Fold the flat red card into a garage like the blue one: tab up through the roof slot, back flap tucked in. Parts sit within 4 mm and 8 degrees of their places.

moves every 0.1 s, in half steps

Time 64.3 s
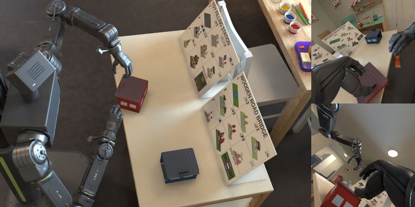C556 R483889493526543587512410541028t513519605i520559606m505559606r492534555l483533550e445900376 L487874534486597482410495543035t513484604i518437605m504437605r489437602l477435592e412843595

R487512542497500501500t500505500m500495500 L506544496516496493500i500505500r500504500l500505500
R483516562496500500500t500504499i500497499m500497499 L509562495521496491500t500496500i500505500m500505500r500504500l500505500
R481520574493500501500t501512497i499494498m500494498r500500498l500500499 L510572496523496490500i500501500m500501500r500504500
R479520578t500501500i500498500m500499500r499500500l500500501 L509572495522496489500t501488497i500506498m500503499
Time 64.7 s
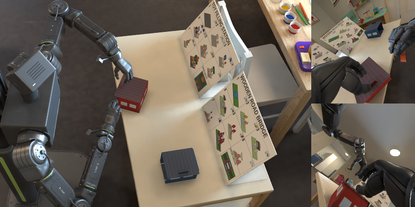C556 R481892503526545585513411543013t513528603i519553604m505553604r492534554l482533549e447903384 L489884534491599494409495540025t513479604i518442605m504441605r489442602l477441592e414843595

R483520573495500502500t500505499i500497500m500497499r500500499l500500499 L504558495516498492500t500499500i500501500m499500500
R491518565t499495502i500503501m500502501r500500501l500500501 L500542496t500492498i500505499m500503499
R499514556t500496501 L499526497t499504501i500499501m500501501
R505512547 L499516497t500496499i500501500m500501500
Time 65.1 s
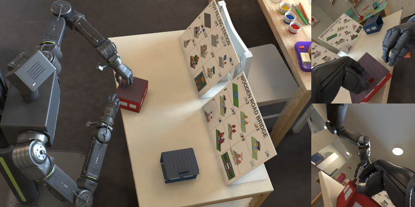C556 R480895514525547585514412545018t513525604i520555605m505555605r492534555l482533550e449906394 L489891533494600499408495539018t513474603i518445605m504443605r489442602l477441592e416843595

R509510542t500498500 Lt500505502i500498501m500500501
R508510538 Lt500504501
R508506529
R505506519
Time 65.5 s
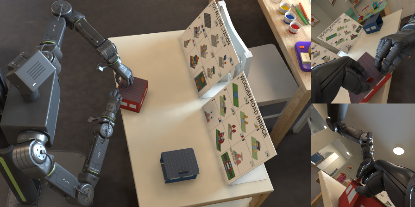C556 R482897521525547585514412545019t513523604i519555605m505555605r492534555l482533550e450907401 L489892533494600499408495539022t513478604i518443606m504443606r489442602l477441592e416843595

R503502510
hold
hold
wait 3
Rt500505500i500495500m500495500 Lt500495500i500506500m500506500r500504500l500505500
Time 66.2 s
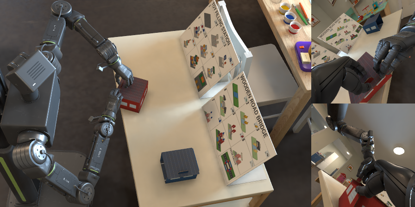C556 R482897522525547585514412545019t513523604i519555605m505555605r492534555l482533550e450907403 L489892533494600499408495539022t513478604i518444606m504444606r489443602l477442592e416843595

hold
Rt500505500i500495500m500495500 Lt500495500i500506500m500506500r500504500l500505500
Rt500504500i500495500m500495500 Lt500495500i500506500m500506500r500504500l500505500
Rt500504500i500495500m500495500 Lt500496500i500506500m500506500r500504500l500505500
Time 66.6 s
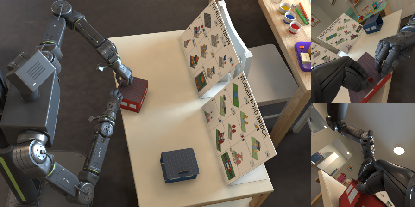C556 R482897522525547585514412545006t513529604i520548606m505548605r492534555l482533550e450907403 L489892533494600499408495539007t513472605i518452606m504452606r489448602l477449592e416843595

Rt500504500i500494500m500495500 Lt500496500i500507500m500506500r500504500l500505500
Rt500504500i500494500m500495500 Lt500495500i500506499m500505499r500504500l500505500
Rt501508497i499496498m500496498 Lt500495500i500504499r500504500l500505500
Rt503524488i497490494m499489493r500500498l500500498 Lt501493498i499505498m500502499r500506500l500506500
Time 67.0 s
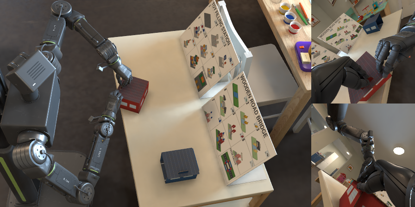C556 R482897522525547585514412545001t513532604i520544606m506545606r492534555l482533550e450907403 L489892533494600499408495539000t513469605i518456606m503457605r489453602l476455592e416843595

Rt505536477i496484490m498483488 Lt503478489i498514494m500506497r500509500l501506500
Rt506537475i496482489m497480486r500500497l501500498 Lt505465478i498521489m501510494
Rt506536476i497482490l501501498 Lt506463474i496524487m501511493
Ri496484491r500500498 Lt505463475m501511494r502506497
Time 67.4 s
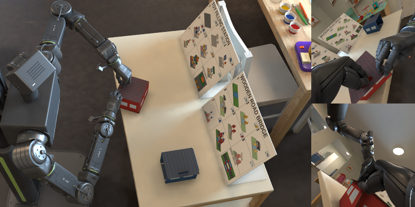C556 R482897522526546585513411544000t511535603i518537602m505547605r492534552l483533547e449907403 L489892533494600499408495539000t514466604i518457606m504458605r488459603l477460592e416843595

Ri497489494m498478486r500500498l500500498 Li496525486r502507496
Ri499495498m498476484r500500498l500500498 Lr502507497
Ri499497499r500500498 Lr502505497
Rt509533479i497492495m498477485r500500498l500500498
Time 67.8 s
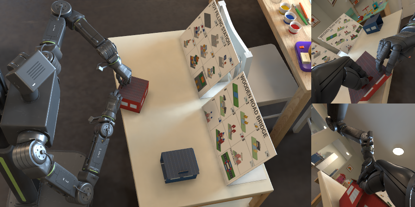C556 R482897522526546585513411544000t510535603i518536602m505548605r492534550l482534545e449907403 L489892533495600499408495540000t514466604i518457606m504458605r490460602l477460592e416843595

hold
L497502497
Rt510533478r500501499l500501499 L497504497r500503498
R500496500499500504500 L496506499
R500494500498500506500
R500492500499500508500
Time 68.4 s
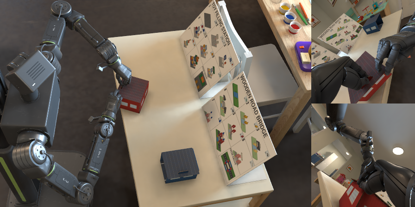C556 R482896521525546585514411544000t510535603i518535601m505548605r492535548l482534543e449907403 L489892533495600499408496540000t514466604i518457606m504458605r490460601l477460592e416843595

R500492500499498508500m498476484r499501499l500501499
hold
R500496500499500504500
hold
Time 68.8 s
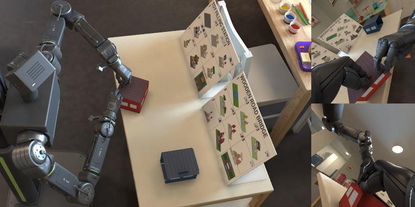C556 R482896521523546586517411543000t510535603i518535601m505548605r491535547l482535543e450907403 L489892533495600499408496540000t514466604i518457606m504458605r490460601l477460592e416843595

hold
Rt511533478
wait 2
R500496500499500504500
R500494500500500506500
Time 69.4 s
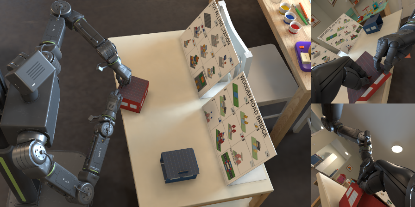C556 R482895521523546586518411542000t510535603i518535601m505548605r491535547l482535543e450907403 L489892533495600499408496540000t514466604i518457606m504458605r490460601l477460592e416843595

R500492500499500508500
R500492500499500508500
hold
hold
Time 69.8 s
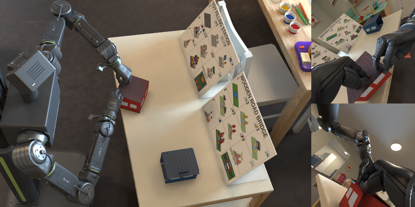C556 R482894522521546586521412542000t510535603i518535601m505548605r491535547l482535543e450907403 L489892533495600499408496540000t514466604i518457606m504458605r490460601l477460592e416843595

Rt512533478m498475483
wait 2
R496500499 L496506499
R494500500496500499500 L494506500
Lt504464476m500511493
R496500500
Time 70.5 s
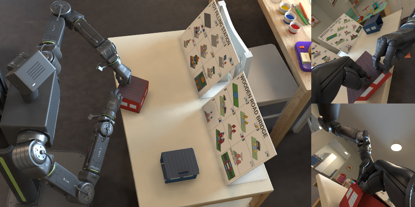C556 R482894522522546586520412542000t510535603i518535601m505548605r491535547l482535543e450907403 L489892533495600499408496540000t513466604i518458606m504458605r490460601l477460592e415843595

R501500498 L501506498
R506500496 L506506496
Rt513533478
hold
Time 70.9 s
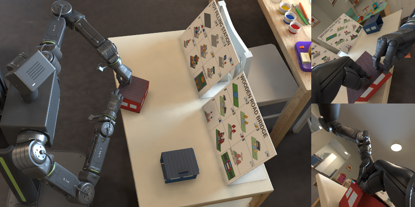C556 R482895521522546586520412542000t510535603i518535601m505548605r491535547l482535543e450907403 L490892533495600499408495540000t513466604i518458606m505459604r490460601l477460592e417843595

R497498501 L496504500
R493498501 L491504501
R490498503
R494500500
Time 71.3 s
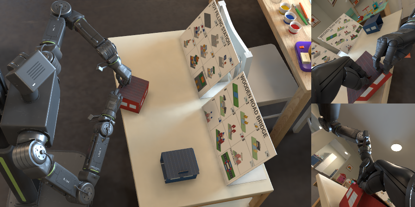C556 R482894522522546586520412542000t510535603i518535601m505548605r491535547l482535543e450907403 L489892533495600499408496540000t513466604i518458606m505459605r489460601l477460592e416843595

R501500498 L498504499
R506500496 L503504497
Rt513533478m499475481
hold
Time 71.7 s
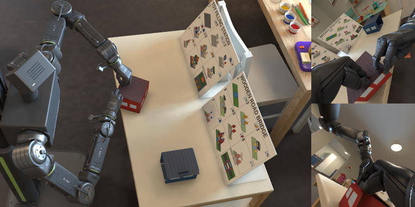C556 R482895521522546586520412542000t510535603i518535601m505548605r491535547l482535543e450907403 L490892533495600499408495540000t513466604i518458606m505459605r490460601l477460592e416843595

R497498501 L496504500
R493498501 L491504501
hold
hold
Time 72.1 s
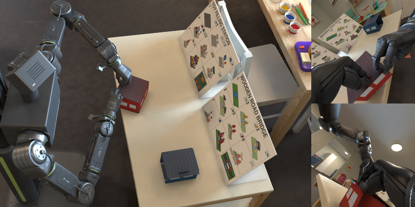C556 R482894522522546586520412542000t510535603i518535601m505547605r491535547l482535543e450907403 L489892533495600499408496540000t513466604i518458606m505458605r489460601l477460592e416843595

R501500498 L499506497
R506500496 L503506497
hold
Rt514533478m499475482
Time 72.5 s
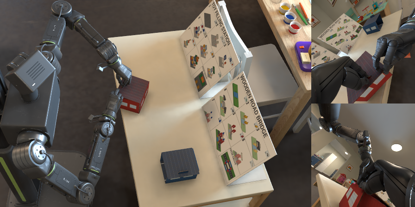C556 R482895521522546586520412542000t510535603i518535601m505547605r491535547l482535543e451906403 L490892533495600499408496540000t513466604i518458606m505459605r490460601l477460592e417843595

L498504499
R497498501 L496504500
hold
R496500500
hold
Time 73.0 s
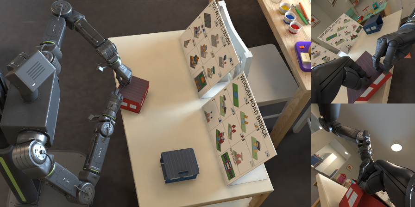C556 R482894522522546586520412542000t510535603i518535601m505548605r491535547l482535543e450906403 L489892533495600499408496540000t513466604i518458606m505458605r490460601l477460592e416843595

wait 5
R498500499
hold
hold
Rt509518491i499496497m499486492 Lt502480491i498513494m499506497r500501499
Rt500499500i500499500m500499500 L498500499t500499500i500501500m500501500r500501500
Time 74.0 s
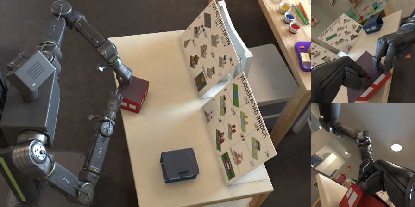C556 R482895522522546586520412542000t512534603i519536601m507548605r491535547l482535543e450907403 L489892533495600499408495540000t514467604i520458606m504458605r489460601l477460592e416843595

Ri500501500m499501500 Lt500501500i500499500m500499500r500499500l500499500
Rt499499500m498502500 L496498499t500501500i499498500m501498500r500498500l500498500
Rt501499500i500503500m500503500 L496494499t500501499i500498500m501497500r500497500l500497500
Rt501498500i501503500m499503500 L496490499t500501499i500495500m501497500r500496500l500497500
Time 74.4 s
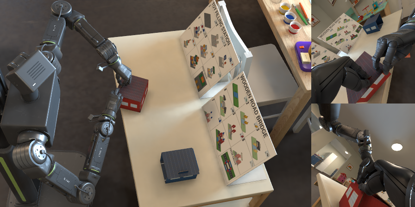C556 R482895522522547586521412543000t509532603i519537601m506550605r491535547l482535543e451906403 L489892533494600499408495539002t514471604i519457606m505456605r489457601l477458592e416843595

Rt501497500i500504501m499503500 L498486499t499505499i500489500m500493500r500492500l500488501
R498500499t502496500i502508502m500501500r500500501l500499503 L498482499t499505500i499487499m499493500r500491501l500491500
Ri501507502 Lt499503500i499490499
Rt501498501r500500501 Lt500500501i499498499m499497500l500496499
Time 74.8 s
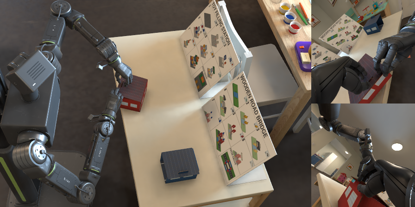C556 R482895522522547585521412543008t511529603i520545603m505552605r491535548l481534545e451906403 L489889533494600499408495539015t513475604i518445605m504449605r489448602l477449592e416843595

Rr500500501 L499496497i500502500
Rr500500501
Rr500500502
hold
Rm499500501r500499501
hold
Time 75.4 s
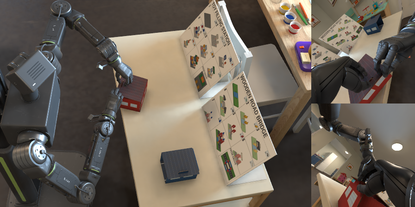C556 R482895522522547585521412543009t511528604i520546603m505552605r491535551l481534546e451906403 L489889533494600499408495539013t513474605i518448605m504448605r489448602l477446591e416843595

hold
L498498499500496500500t500494500i500505500m499504501r500505500l500504500
Rm500499499 L498496499500492500500
L496496499500490500500t500494500i500505500m500505500r500505500l500504500
L496496499500490500500t500494500i500505500m500506500r500506500l500504500
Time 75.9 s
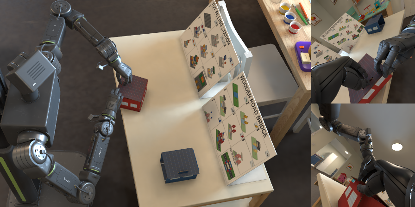C556 R482895522522547585521412543009t511528604i520546603m504552605r491534551l481534546e451906403 L489889533494600499407495536004t513468605i518452605m503452606r489453602l477450591e416843595

Lt499495500i500505500m500506500r500505500l500504500
L498498499500496500500t500498499i500503499m500501499l500505500
Rm501499500 L499502497t501487495i499508497m500504498l500504500
L499504497t503473486i498515493m501507496
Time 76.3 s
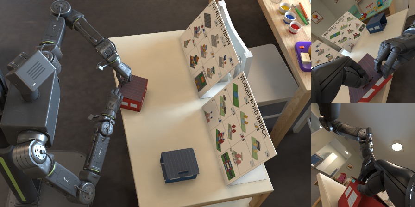C556 R482895522522547585521412543009t511528604i520546603m505552605r491534551l481534546e451906403 L489889533494600498406495533000t513464604i518456605m503456605r489458602l477455591e416843595

L499508497t504470483i498517492m501509496
L498508499t503481491i498512495m500505498
L498510499t501493497i498506498m500503499
L498508499t501502500i499501500m500501500
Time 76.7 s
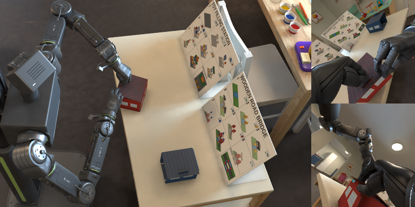C556 R482895522522547585521412543009t511528604i520546603m505552605r491534551l481534546e451906403 L489890533494600498406495533000t511458602i519457606m503457605r489458602l477456591e416843595

Lm500500501
L499502497t500500499i500502499m499500500
R498496499m499500499 Lm500500499
R497494497 Lm500500499
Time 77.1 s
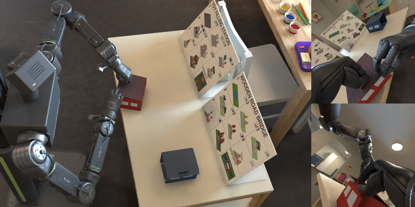C556 R482895522522547585521412543009t511528604i520546603m505552605r491534551l481534546e451906403 L489891533494600498406495533000t511461603i519456606m503457605r489458602l477456591e416843595

R493492484
R489492470
R486496454503500499500t501500500i500503501m501500501r500500502l501499502 Lt501492497i499506498m501502499
R489504442503502497500t501499500i500505502r500499503 Lt504477488i498514494m501507497
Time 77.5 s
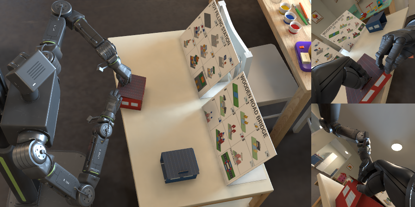C556 R481894518522547585521412543009t511528604i520546603m505552605r491534551l482534546e450906399 L489891533494600498406495533000t512461602i519456605m503457605r489458602l477456591e416843595

R497516438506504491500l501499503 Lt506466476i497521488m501511494
R503528439509508489500i500503501r500500502 Lt507467476i499523487
R509538441510508485500r500500502 Lt509466476
R511540446512510486500l500500501 Lm499513493
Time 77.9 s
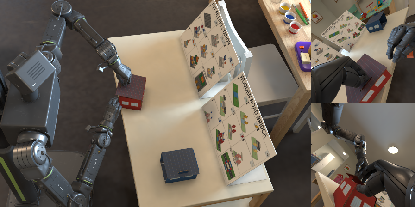C556 R481897508527542587517409539012t512527604i520551605m506552605r491534554l482533549e440910392 L489891533494600498406495533000t511457601i517460604m506455605r489458602l477456591e416843595

R509534456510508487500l500500501 Lt508468477i498519489
R506526468507508492500
R503514482504504495500 Lt506475483i499515492m501511495
Lt504483489i499511495m501508496
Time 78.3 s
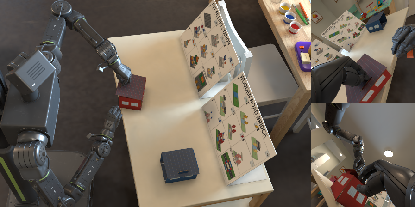C556 R483902502533536587513407534012t512527604i520551605m506552605r491534555l482533550e431913391 L489891533494600498406495533000t511455601i518460604m504456605r489458602l477456591e416843595

R500500496 Lt502491494i500507498m500506498
Lt502498498i503501500m499503499
Lt502503500i504498501m500502500
Lt500503500m500501500
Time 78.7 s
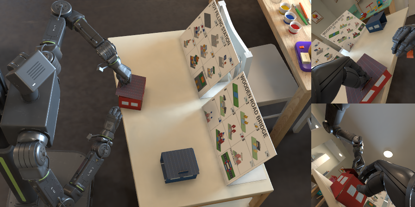C556 R483903502533536587513407534012t512527604i520551605m506552605r491534555l482533550e430913391 L489891533494600498406495533000t511459601i519460605m503456606r489458602l477456591e416843595

Rt501500501i500502500
Rt515505500i500509502m500506502r500500502
Rt534520492i502536498m500523505r500501517l500499506
Rt540535479i502552488m499556496r497526542l497507526 Lt499501500
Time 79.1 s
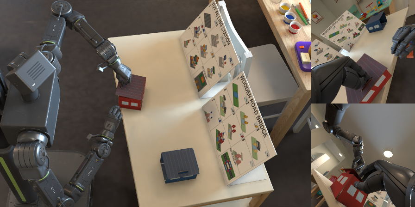C556 R483903502533536587513407534018t529533604i521565607m506560608r492533560l482532551e430913391 L489891533494600498406495533000t511460601i520460605m503457606r489458602l477456591e416843595

Rt527544467i501550480m498563483r494570536l488539536 Li501498501
Rt503543465i500534478r494584507l482563519
Rt491529476m499519487r497557488l487560495
Rt495510491i500506494l492530487 Lt499501500
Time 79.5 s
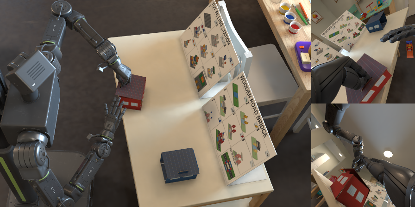C556 R483902502533536587513407534024t553583564i522618584m504622592r485613590l466590582e430913391 L489891533494600498406495533000t511460601i520458605m503457606r489458602l477456591e416843595

Rt496500502i501498502m500492506r501501499l499508494
Rt496492510i502490510m500456516r502473513l501493505
Rt488488514i502479516m500420495r505430504l509460511
Rt481484512m501426460r506421468l516436489
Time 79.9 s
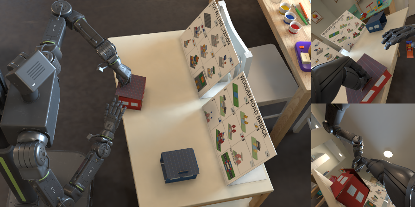C556 R483903502533536587513407534001t546578573i524608593m503575606r488583601l467584584e430913391 L489891533494600498406495533000t511460601i520458606m503457606r489458602l477456591e416843595

Rt482488507i501489507m502459448r504449451l514447466 Lt499500500
Rt488495500i500492504r502484463l511476463 Li499500500
Rt495498500i500494503l504496480
Rt500498501r500500495l501500494
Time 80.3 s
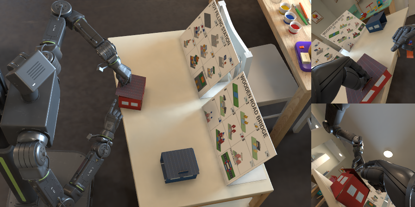C556 R483903502533536587513407534000t527568578i524594601m505534555r492531554l482531550e430913391 L489891533494600498406495533000t511460601i520458606m503457606r489458602l477456591e416843595

R500500500t501498501m500500499r500501495l500501496 Li500501500
R504504501500498500500l500501497 L498496499
R509510506503494499500t500499500
R518520514503488499500t499499500
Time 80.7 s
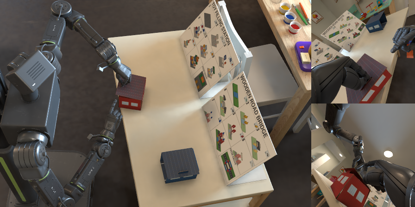C556 R484903502532536588513407534000t528566579i524592602m505534554r492532549l482532546e431913392 L489891533494600498406495533000t511460601i520458605m503457606r489458602l477456591e416843595

R525526519505484498500 Lm500501500
R527528524504484500500
R526526526503486499500
R517518526503490499500
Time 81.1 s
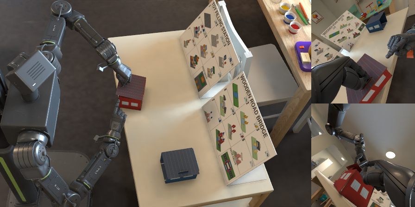C556 R488908506525533591509406532000t527565579i524592602m505534554r492532549l482532546e437912397 L489891533494600498406495533000t511461601i520458605m503457606r489458602l477456591e416843595

R510512523
R503504519
R500502511
R500500506
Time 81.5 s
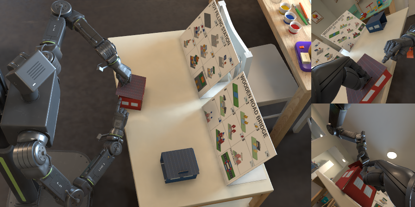C556 R489909510523532592508405531000t527565579i524592602m505534554r492532549l482532546e439912401 L489891533494600498406495533000t511461601i520458605m503457606r489458602l477456591e416843595

Li499500500
hold
hold
R498496499
R499492502
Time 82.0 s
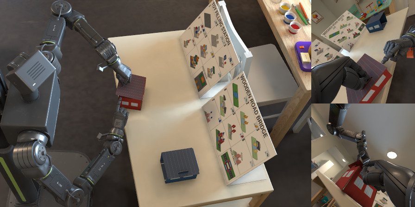C556 R489910510523533592508405532000t527565579i524592602m505534554r492532549l482532546e439912401 L489891533494600498406495533000t511461601i519458606m503457606r489458602l477456591e416843595

R500492504
R501494509
R501498513 Lm500501499
R500500515
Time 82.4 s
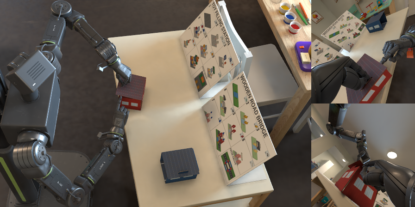C556 R490909512523533592508405532000t527565579i524592602m505534554r492532549l482532546e440912402 L489891533494600498406495533000t511461601i519458606m503457606r489458602l477456591e416843595

R500500515
R502500512 Li500501500
R501500509
hold
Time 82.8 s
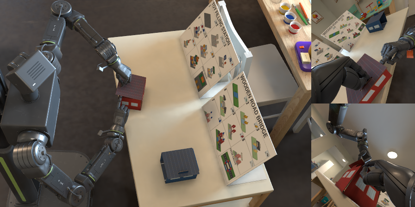C556 R490909514523533592508405532000t527565579i524592602m505534554r492532549l482532546e441912405 L489891533494600498406495533000t510461601i519458606m503457605r489458602l477456591e416843595

R497502501
R498504499
R499504497
R498502495i500501500
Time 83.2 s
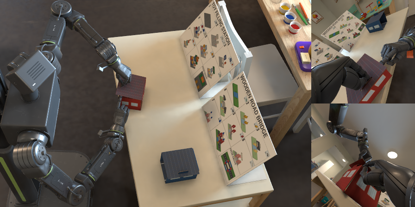C556 R490910515523533592508405532000t527565579i524594602m505534554r492532549l482532546e440912405 L489891533494600498406495533000t510461601i519458605m503457605r489458602l477456591e416843595

R499500493
R497498490i500500499
R497498490i500499500
R497498490
